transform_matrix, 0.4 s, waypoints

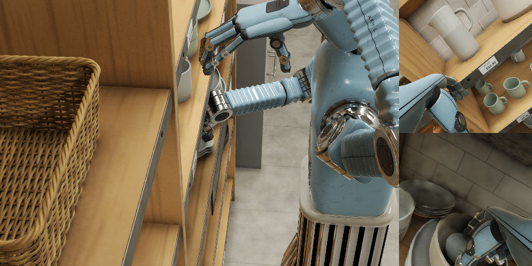R 494 -184 82, 0 19 -98, 100 0 0, 51, tips 16 38 128, 16 141 129, 7 69 66, -8 64 58, -23 62 51. L 230 183 675, 0 0 -100, -100 0 0, 108, tips 16 -23 126, 25 -155 127, 7 -155 127, -11 -156 122, -28 -156 103. Camera 171 1166 1325, 12 -76 -63, -99 -13 -3
right matrix: 0.002 1.000 0.004 0.494 0.982 -0.003 0.187 -0.184 0.187 0.003 -0.982 0.082; gripper: 0.051; thumb: 0.016 0.038 0.128; index: 0.016 0.141 0.129; middle: 0.007 0.069 0.066; ring: -0.008 0.064 0.058; little: -0.023 0.062 0.051
left matrix: 0.001 -1.000 0.000 0.230 -1.000 -0.001 0.000 0.183 0.000 0.000 -1.000 0.675; gripper: 0.108; thumb: 0.016 -0.023 0.126; index: 0.025 -0.155 0.127; middle: 0.007 -0.155 0.127; ring: -0.011 -0.156 0.122; little: -0.028 -0.156 0.103

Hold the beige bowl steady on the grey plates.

right matrix: -0.007 0.998 0.055 0.494 0.984 -0.002 0.175 -0.184 0.175 0.055 -0.983 0.090; gripper: 0.054; thumb: 0.016 0.036 0.128; index: 0.016 0.141 0.128; middle: 0.007 0.068 0.078; ring: -0.009 0.063 0.069; little: -0.020 0.061 0.060
left matrix: 0.001 -1.000 0.000 0.230 -1.000 -0.001 0.000 0.183 0.000 0.000 -1.000 0.676
